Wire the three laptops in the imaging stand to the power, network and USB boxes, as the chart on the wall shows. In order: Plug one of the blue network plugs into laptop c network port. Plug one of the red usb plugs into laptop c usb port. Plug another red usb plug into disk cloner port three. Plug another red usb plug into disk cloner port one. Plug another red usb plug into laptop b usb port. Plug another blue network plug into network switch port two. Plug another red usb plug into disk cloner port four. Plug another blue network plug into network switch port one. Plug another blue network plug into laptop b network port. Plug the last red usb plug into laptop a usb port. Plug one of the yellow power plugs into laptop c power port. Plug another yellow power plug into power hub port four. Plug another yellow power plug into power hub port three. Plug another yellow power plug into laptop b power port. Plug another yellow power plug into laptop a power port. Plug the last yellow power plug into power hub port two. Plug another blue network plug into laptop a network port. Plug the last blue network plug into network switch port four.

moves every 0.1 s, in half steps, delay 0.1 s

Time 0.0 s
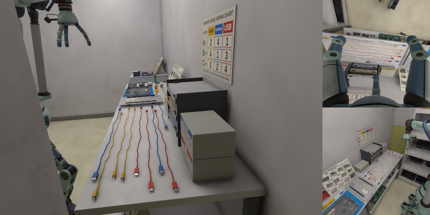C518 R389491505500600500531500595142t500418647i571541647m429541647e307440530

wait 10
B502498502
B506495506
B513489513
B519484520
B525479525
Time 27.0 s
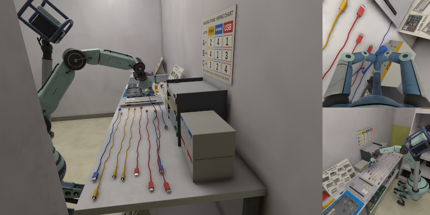C518 R478578570522586547596472508001t500492633i507504629m494507633e390508498

R504490413500536500500t500507495i496498498m509492492
R506494414500536500500t500507495i497498498m509492492
R507502415500536500500i496498497m510491492
R506508414500538500500t500508494m510491491
R506516414502538501500t500507495i496498498m509491492
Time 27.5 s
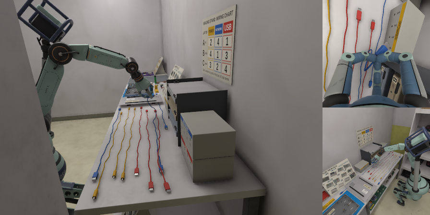C518 R480577546536585538593472475001t500492633i507504630m494507634e380501489

R506522417502536501500t500508494i496498497m510491491
R507528415502538501500t500507495i497498498m509492492
R507532415502538501500t500508495i496498497m510491492
R507536415502538501500m510491491
R508536418501536498500
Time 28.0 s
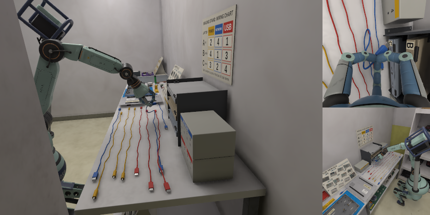C518 R482583523547585526578474443001t500492633i507504630m494507634e375498485

R508534418501536498500i495498497
R508532421503534500500
R509530430504530498500
R512528435503528497500t500507495i497498498m509491492
R519524446501524498500t500508495i496498497m510491492
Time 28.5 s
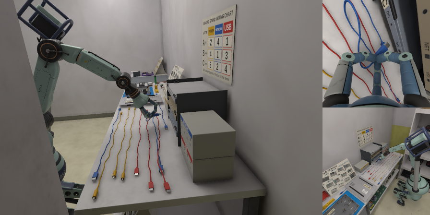C518 R485592501553584513556476421001t500492633i507504630m494507634e376498483

R526522459501518498500t500507495m509491492
R530518473500510497500t500506496i498499499m508492494
R529510487500504497500
R522504495m508492493
R511502499i497499498
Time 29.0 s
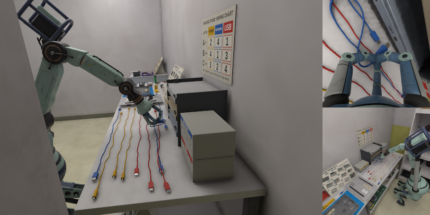C518 R492597491556583506544476414001t500492634i507504630m494507634e382501482

R503500500498500499500
hold
R500500500
hold
R502500501500502500500
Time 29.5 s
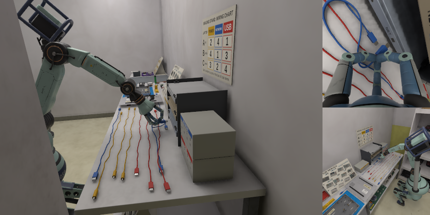C518 R493597491557582506544476414001t500492634i507504630m494507634e383502482

R507498501
R510498500500502500500
R511500499500502500500
R512500502500502500500
R512500502500504500500
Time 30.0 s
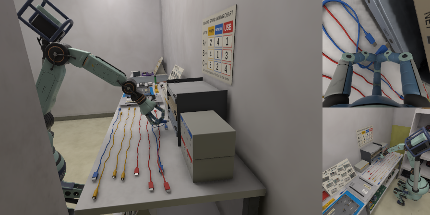C518 R495597491557582505543476413001t500492634i507504630m494507634e385502483

R511500499
R508502496
R505506497
R505508497
R507506498
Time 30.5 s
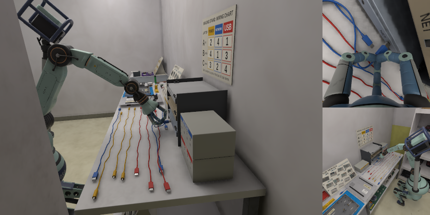C518 R498598491557582504541476412001t500492634i507504630m494507634e387503483

R507502501501502498500
R506498505501506498500
R509498505500508500500
R513498506500508500500t500507495i496498498m509491492
R513500506500506500500t500508494i496498497m510491491
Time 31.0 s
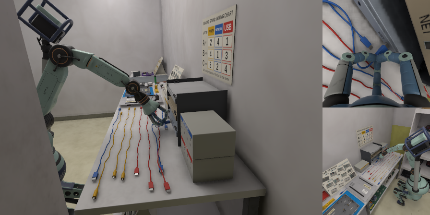C518 R499598491557582502538476411001t500492634i507504630m494507634e388504483

R512500505501504498500t500509494i495497496m511490490
R516500503501502498500
R517500501
R517500501
R513500500
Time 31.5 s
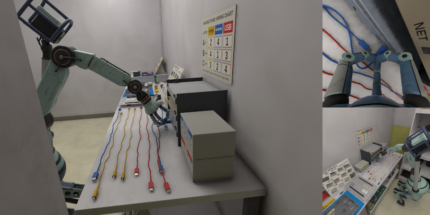C518 R501598492557582501535477409000t500492634i507503630m494506634e390505484

hold
hold
hold
hold
hold
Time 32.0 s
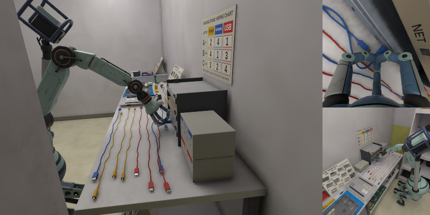C518 R502598492557582501535477409001t500492634i507503630m494506634e390506484

R497500500500500500500t500507494i496498497m510492491
R483496499t500500497i502502500m502496495
R464484496t500491499i508505502m492502498
R452468499500498500500t500486501i511507503m487504499
R452468523497490503500t500488501
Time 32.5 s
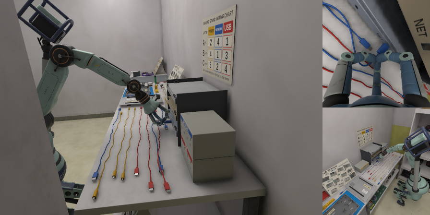C518 R498597491557582501535477409003t500490632i509505630m494505631e386503483

R461478551496478507500
R466490576494464511500
R472498591491456511500
R474504598490450512500
R475504599491448511500
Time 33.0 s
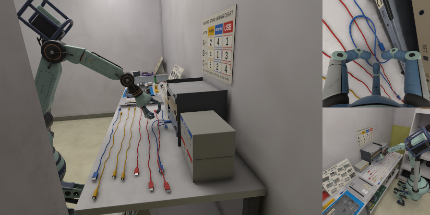C518 R487592506551585509557475422027t500478633i518511633m482511633e379500485

R474504598494446511500
R474504598495446509500
R475504599496446507500
R474504598498446506500
R474504598501444506500
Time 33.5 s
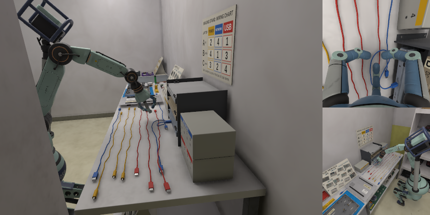C518 R480593533535590524589476460027t500478633i519511633m482511633e383502489

R474504598501444506500
R475504596503444503500
R474504598506444502500
R474504598507444501500
R475506599508444499500
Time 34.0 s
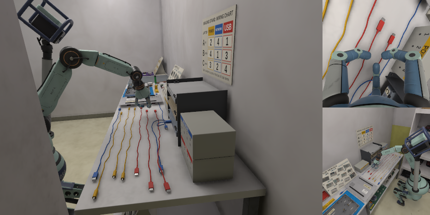C518 R472594560516591538597479510027t500478633i519511633m482511633e390508497

R476506595510446498500
R477506590513448497500
R479510582513454497500
R481516570510460498500
R487524554508470499500
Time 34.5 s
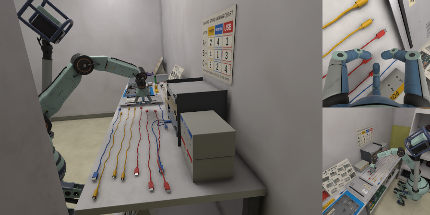C518 R465596585496588548581475553027t500478633i519511633m482511633e398517508

R490532541506480502500
R495534522502490504500
R498532509
R502518501499500502500
R501506498
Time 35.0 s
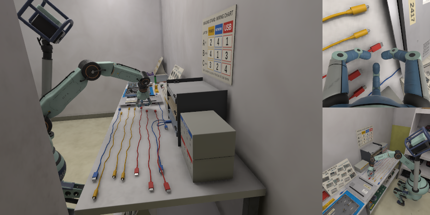C518 R462603594486586549571474565027t500478633i519511633m482511633e403526514

hold
hold
Rt500506500i495497500m504497500
R496504499t500503499i497498498m503498498
R492506501t500504500i496498500m504498500
R490506502t500501499i497499498m502499499
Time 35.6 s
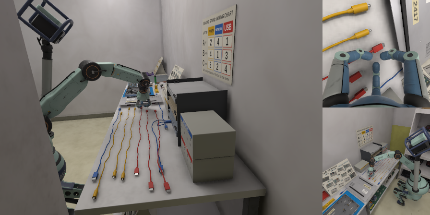C518 R461605594486586549571475565020t500482632i515509632m484509632e403526514

R492508501498500499500t500504498i495497497m505497497
R492508501t500500499i499499500m501499500
R492506501t500502499i497498498m504498498
R492508501t500499501i500500501m500500501
R494510501t500502500i497498499m503498499
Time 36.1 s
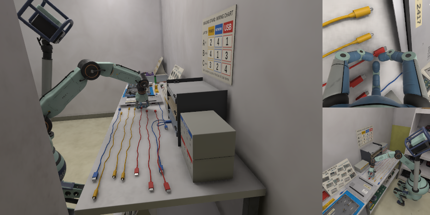C518 R459607594487587548571475565013t500485631i512507630m488507631e402525514

R497510500t500499501i502501502m498501502
R499510502t500499501
R500512500i503502502m497502502
R500512500t500500501
hold
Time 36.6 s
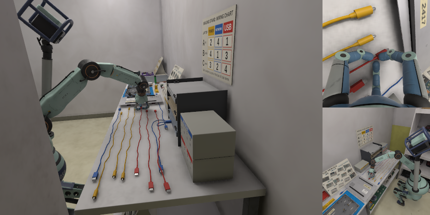C518 R459609595487587548571475565015t500484632i513508632m487507632e402525515

R500506500
hold
Rt500499501
Rt500504501i496498500m503497501
R500508500
Rt500504500i496497500m504497500
R499508502t500504500i496497500m504497500
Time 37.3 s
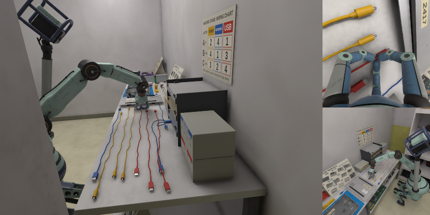C518 R459610594487587548571475565009t500488632i511507633m490506633e402525515

Rt500504500i500499500m504497500
Rt500502500m500499500
R500508500500500500500t500502498i495497498m504497497
R499502502t500504497i493496496m506496495
R499494502i492496496m507496495
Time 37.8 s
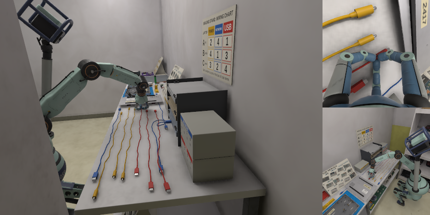C518 R459610594487586549571474565006t500490633i511506632m492505633e402525515

R499482502t500505497i493496496m508495495
R500470500m507495495
R501466498t500505497
R501470496
R500482497
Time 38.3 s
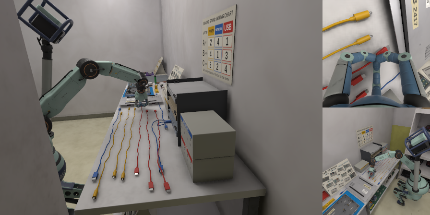C518 R459603594487587548571474565001t500491633i506503630m492505633e401523514

hold
hold
R500500500
R500496500
R501482496501502498500
R502466491504504495500
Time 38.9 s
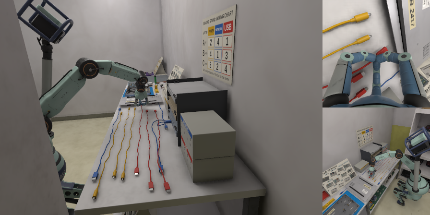C518 R459602594487587548571474565001t500491633i506503630m492505633e401522513

R503446484505510494500
R506432477507518495500
R511426455507524495500
R518430434505530497500
R522448417504534498500
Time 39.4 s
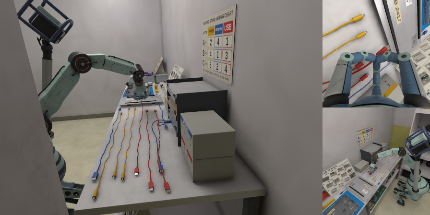C518 R460587588497584554578468554001t500491633i506503630m492505633e393513506

R527468408500536500500
R528482404499538502500
R528488404500538503500
R528490404502538501500
R528490404500538500500t500506496i495498497m508494493
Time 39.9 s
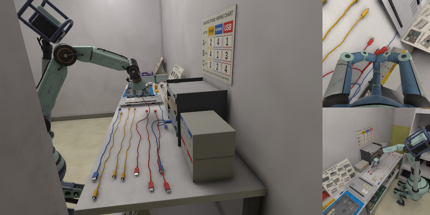C518 R468578563516583553591467524001t500491633i506503630m492506633e383503492

R526490405500538500500i495497497m509494493
R526492405501538498500t500507495i494497496m510493492
R525496404501538498500
R522500404500538500500t500506496i495497497m509494493
R514510405500538503500t500507495i494497496m510493492
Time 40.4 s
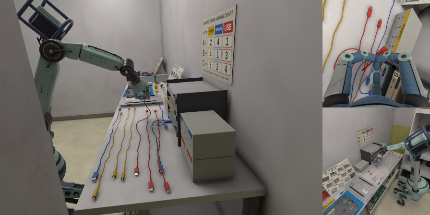C518 R476576537534582546594467490001t500491633i506503630m493506633e375498485

R508520405499538504500
R509528407499536504500
R512534406501538506500
R517534407501538506500
R521534406500538503500
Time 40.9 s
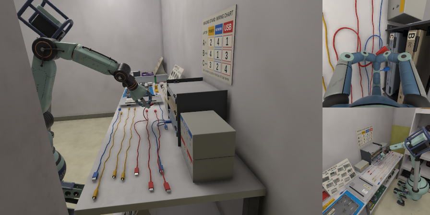C518 R480581511545583533586470458001t500491633i506503630m493506633e371496482

R522536404500538503500
R522534404502538501500
R523532410500536500500
R522532414500534500500
R522530423500530500500
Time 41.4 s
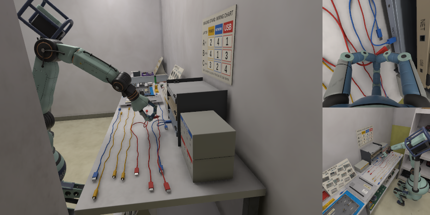C518 R486590485552583518567473430001t500491633i506503630m493505633e376498480

R526528431501526498500
R530522447500520497500
R533516463498514499500t500507496i494497497m509494493
R534512481498506499500t500506496i495498497m508494493
R531506494500500497500i496498498m507495494
